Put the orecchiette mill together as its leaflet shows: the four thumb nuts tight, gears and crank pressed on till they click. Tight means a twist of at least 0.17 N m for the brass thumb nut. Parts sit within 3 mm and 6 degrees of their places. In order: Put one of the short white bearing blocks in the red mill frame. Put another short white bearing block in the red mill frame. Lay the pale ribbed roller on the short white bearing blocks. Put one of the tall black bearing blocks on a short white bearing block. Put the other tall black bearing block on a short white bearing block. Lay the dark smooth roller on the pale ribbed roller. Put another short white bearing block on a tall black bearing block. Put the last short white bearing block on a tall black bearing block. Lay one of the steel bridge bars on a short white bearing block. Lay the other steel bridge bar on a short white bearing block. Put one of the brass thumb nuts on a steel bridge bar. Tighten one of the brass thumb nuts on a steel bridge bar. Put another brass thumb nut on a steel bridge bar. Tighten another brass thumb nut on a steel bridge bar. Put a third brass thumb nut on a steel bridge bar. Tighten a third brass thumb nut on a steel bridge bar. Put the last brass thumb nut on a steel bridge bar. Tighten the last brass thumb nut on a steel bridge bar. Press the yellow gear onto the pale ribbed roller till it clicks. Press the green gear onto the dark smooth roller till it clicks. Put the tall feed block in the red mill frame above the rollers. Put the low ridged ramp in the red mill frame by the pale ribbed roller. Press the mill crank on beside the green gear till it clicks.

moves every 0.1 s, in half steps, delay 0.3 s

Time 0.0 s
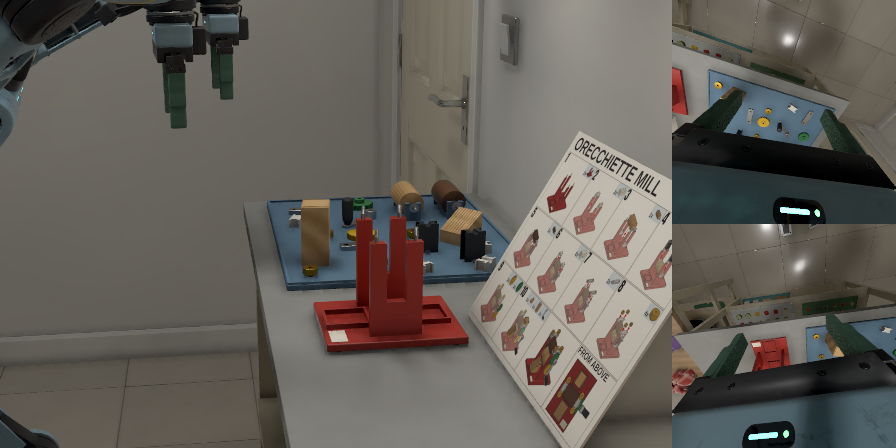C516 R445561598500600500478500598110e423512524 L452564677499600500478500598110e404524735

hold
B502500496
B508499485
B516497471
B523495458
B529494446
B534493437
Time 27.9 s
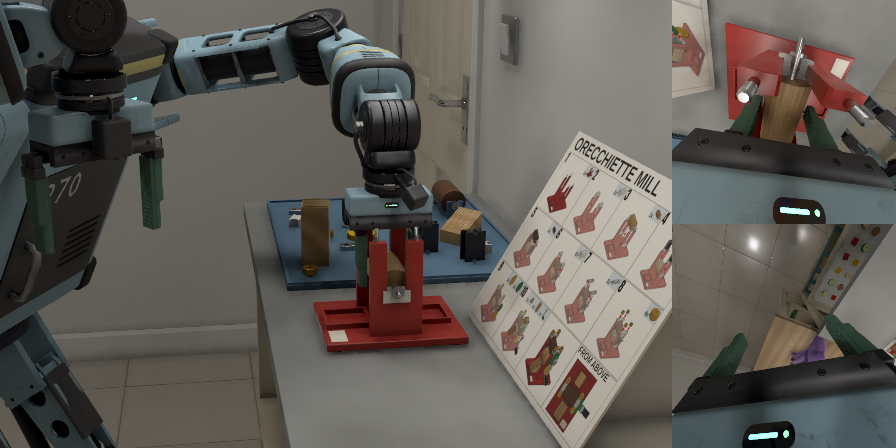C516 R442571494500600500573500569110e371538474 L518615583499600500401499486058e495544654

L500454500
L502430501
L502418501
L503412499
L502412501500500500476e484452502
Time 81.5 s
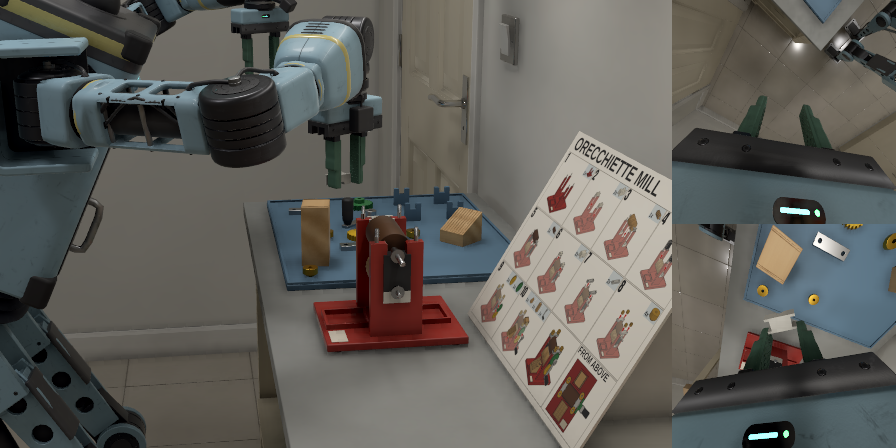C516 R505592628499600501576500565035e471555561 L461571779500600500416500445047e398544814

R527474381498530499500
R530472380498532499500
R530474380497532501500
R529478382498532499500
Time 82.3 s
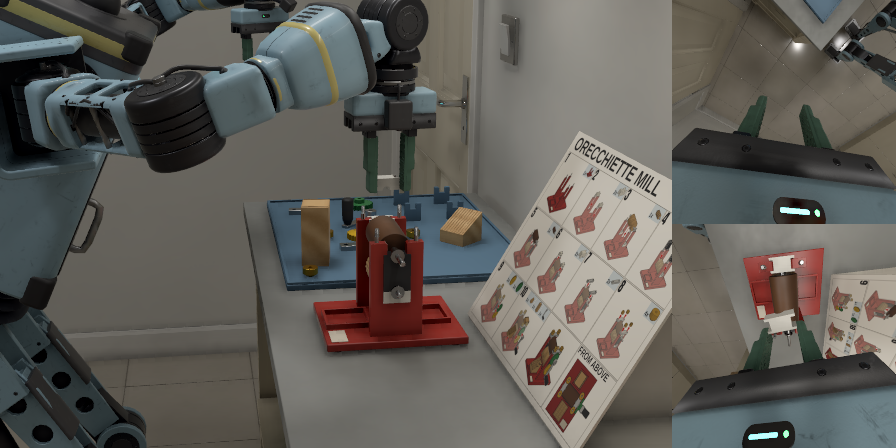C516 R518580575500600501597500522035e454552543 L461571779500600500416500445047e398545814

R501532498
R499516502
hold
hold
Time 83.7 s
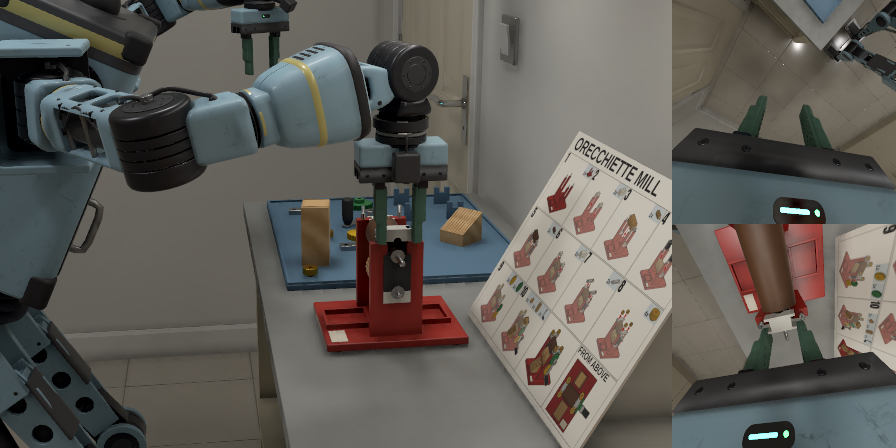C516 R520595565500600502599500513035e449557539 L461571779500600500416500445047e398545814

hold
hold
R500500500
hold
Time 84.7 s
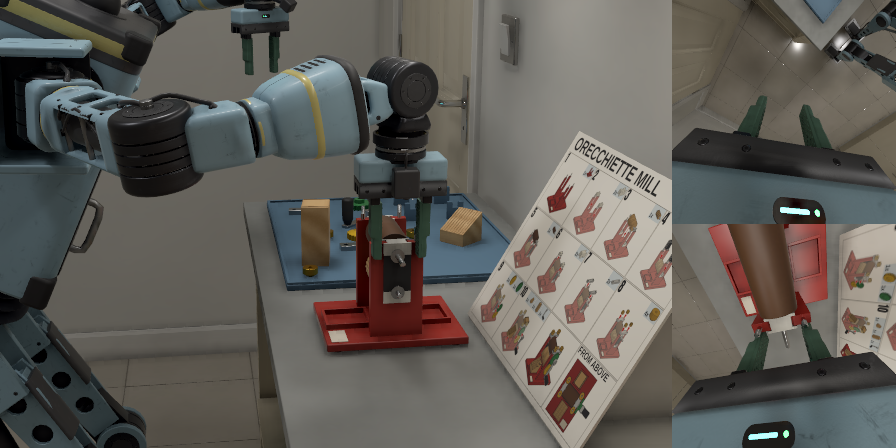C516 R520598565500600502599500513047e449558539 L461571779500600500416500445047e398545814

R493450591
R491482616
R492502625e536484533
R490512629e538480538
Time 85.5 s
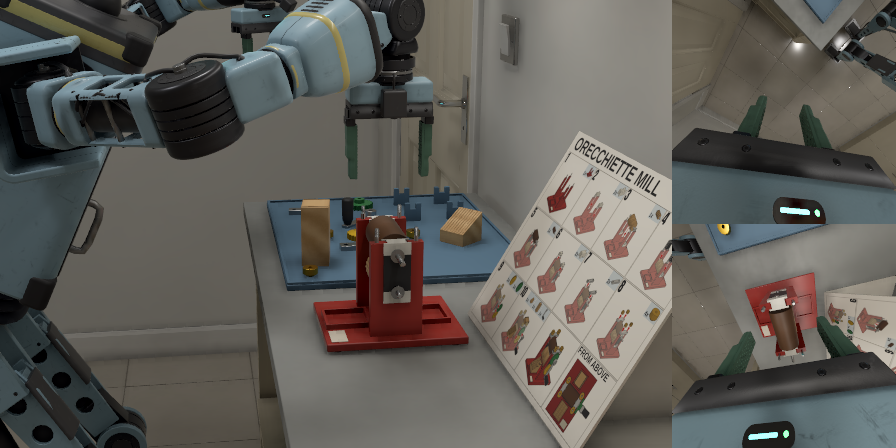C516 R517580596500600501599499513087e460549549 L461571779500600500416500445047e399545814

R491512627500500500500
R489516626e546492585
R489522626
R492530614
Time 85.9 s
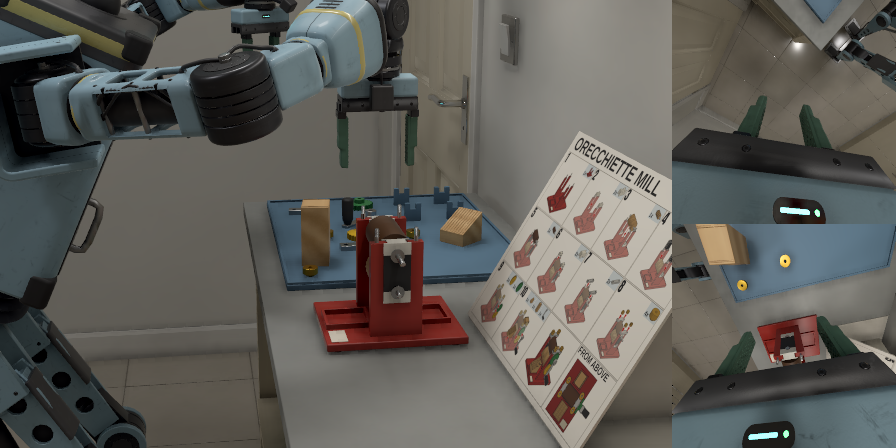C516 R515583624500600501599500513087e472548564 L461571779500600500416500445047e398545814

R491542601500502500500
R493556577
R495566557
R497578532
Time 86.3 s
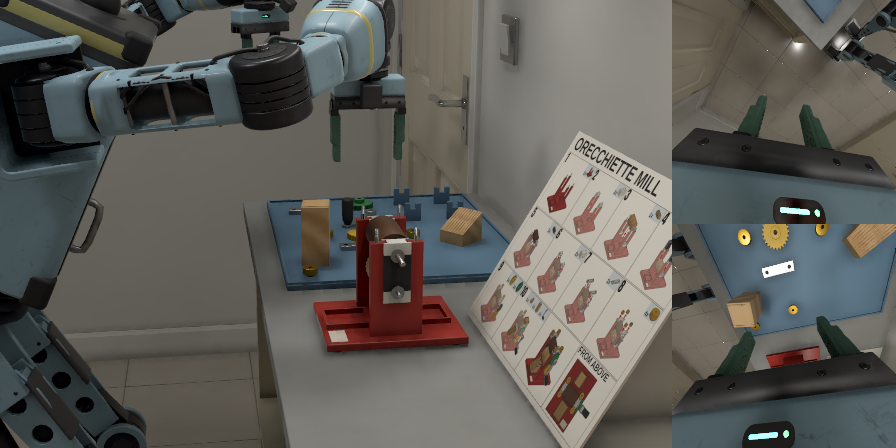C516 R512587652500600500599500513087e480548583 L461571779500600500416500445047e398545814

R500584511
R499584502501498498500
R498580499
R500560500
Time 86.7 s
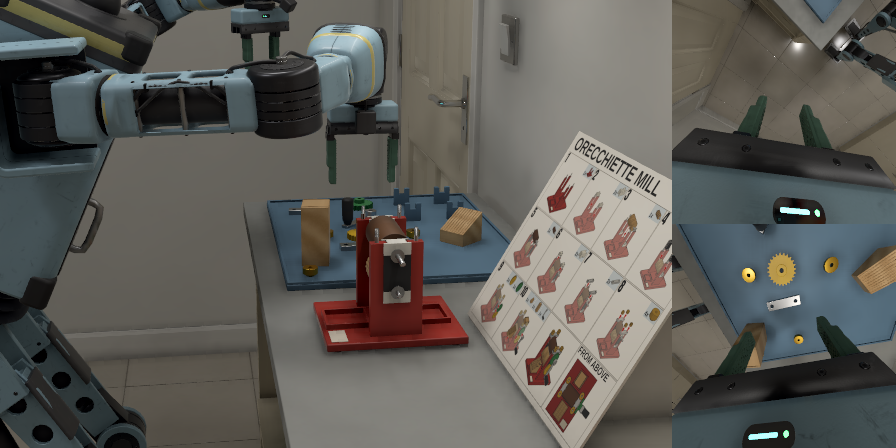C516 R511602665499600499599501512087e483555593 L461571779500600500416500445047e398545814

R500538500
R500516500
hold
R500500500
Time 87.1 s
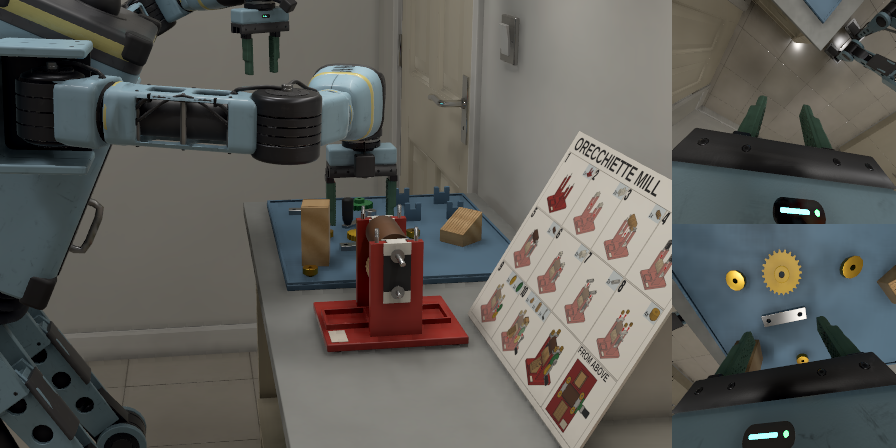C516 R511618665500600500599500513087e483563593 L461571779500600500416500445047e398545814

hold
hold
R499514502502502501500
R499528502
R499534502
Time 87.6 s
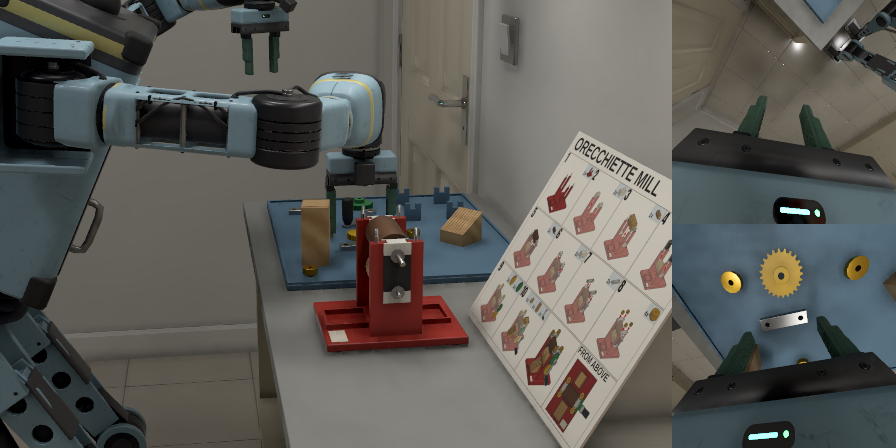C516 R511621665500600500599500513087e483564593 L461571779500600500416500445047e398545814

R499530502
R500522500
R500512500
hold
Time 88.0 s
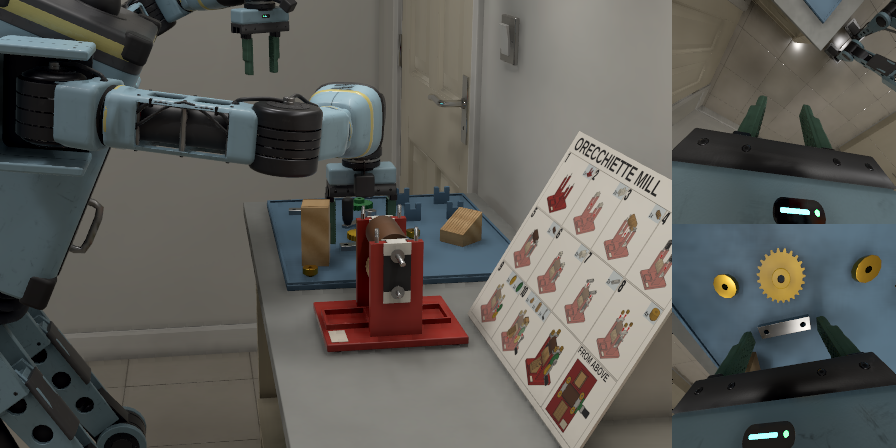C516 R511626665500600500599500512087e483567593 L461571779500600500416500445047e398545814

hold
R500500500500500500460
R500500500500500500460
R500500500500500500460
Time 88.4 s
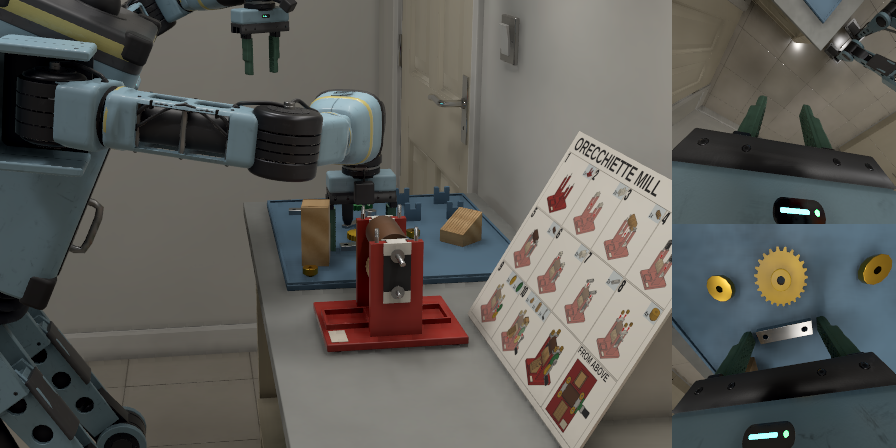C516 R511629665500600501599500512087e483569594 L461571779500600500416500445047e398545814

R500500500500500500460
R500500500500500500490
R500500500500500500490
R500500500500500500490
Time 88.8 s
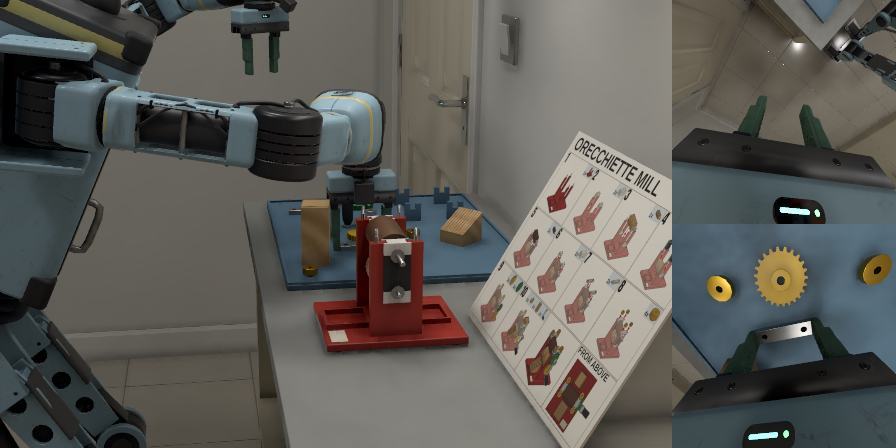C516 R511629665500600501599500512072e483569594 L461571779500600500416500445047e398545814

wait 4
R500476500
R500450500e503468497
R503414499e502450494
R502390490e499442491
R504384460
R505400428
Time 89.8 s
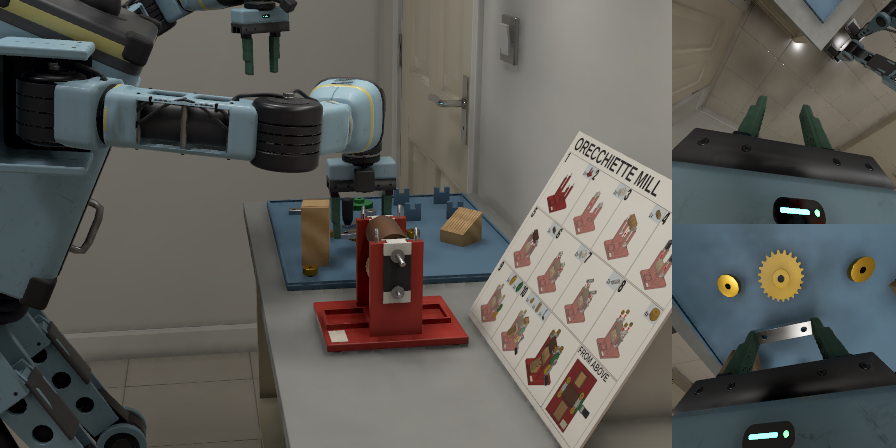C516 R511621665500600501599500512072e483566593 L461571779500600500416500445047e398545814

R507418403
R508434386
R507450377
R508456375
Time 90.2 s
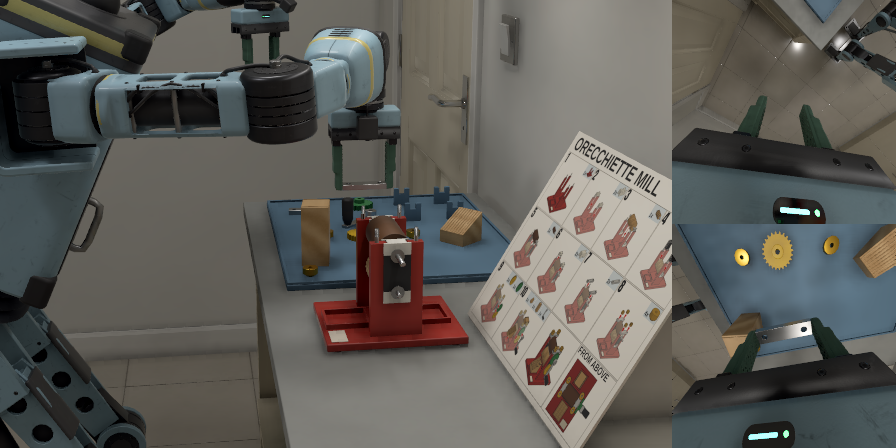C516 R512598654500600501599500512072e482554586 L461571779500600500416500445047e398544814

R507458372
R507460372500498500500
R509464373e448490434
R508470381e450490444
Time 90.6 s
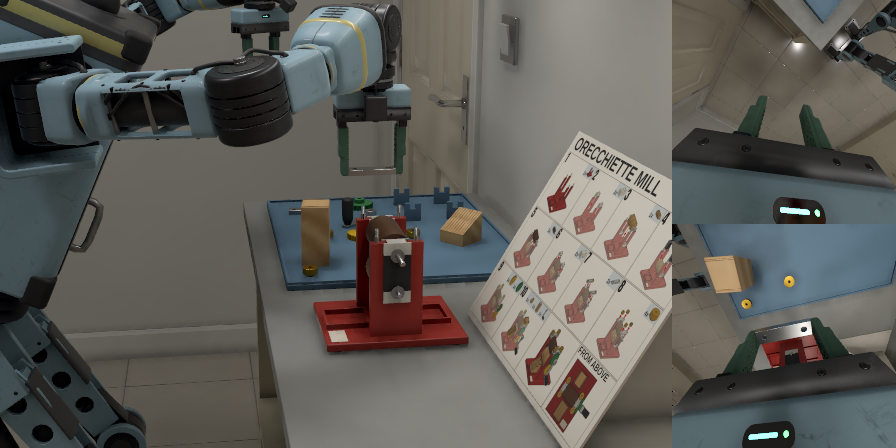C516 R514586627500600501599500512072e474550567 L461571779500600500416500445047e398544814

R504504415
R504538451
R502546479
R500532496
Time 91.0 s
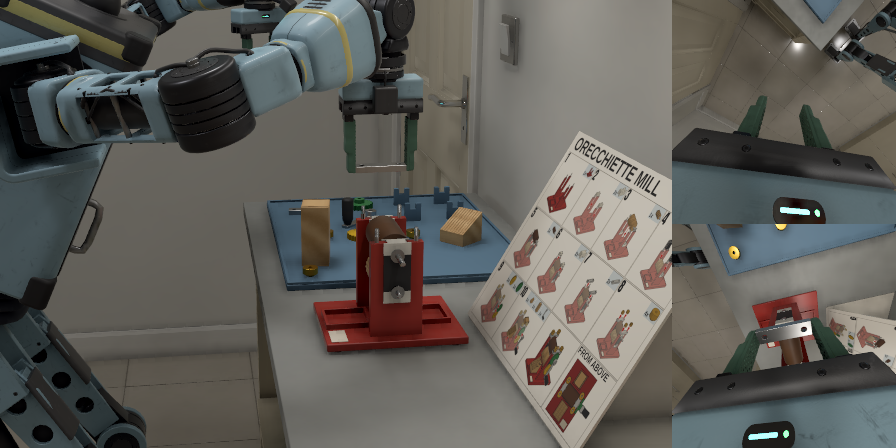C516 R516580601501600502599499513072e462548552 L461571779500600500416500445047e398545814

R499516502
hold
R500500500
hold
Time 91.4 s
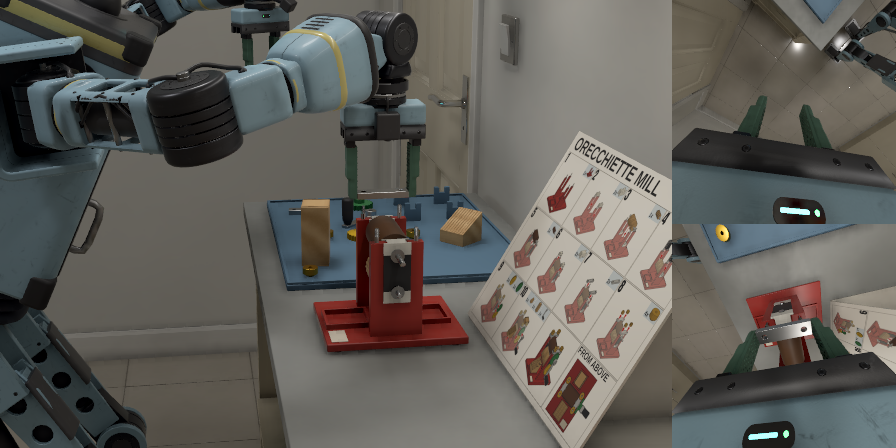C516 R516588597500600501599500513072e459552548 L461571779500600500416500445047e398545814

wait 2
R499508502
R499518502
R500524500
R500524500
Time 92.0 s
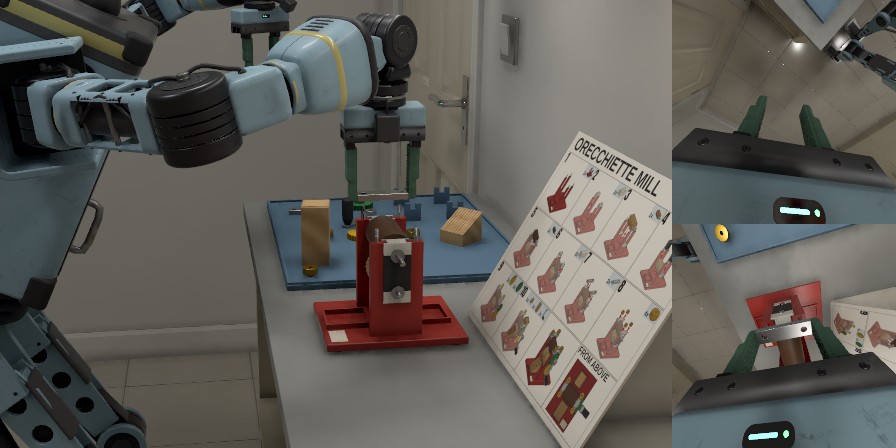C516 R516589597500600501599499513072e459552548 L461571779500600500416500445047e398545814

R500522500
R500518500500500500512
hold
R498502499
